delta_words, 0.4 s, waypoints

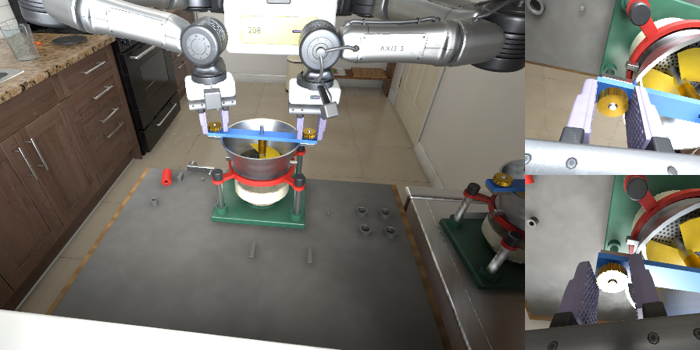R -105 330 613, 1 100 1, 97 -1 23, 33. L 99 329 583, -1 100 0, -100 -1 5, 31. Base. Camera 549, 0 61 79, 100 0 0

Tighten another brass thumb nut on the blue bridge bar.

R right 0 close 33 L right 0 close 31 B500500500
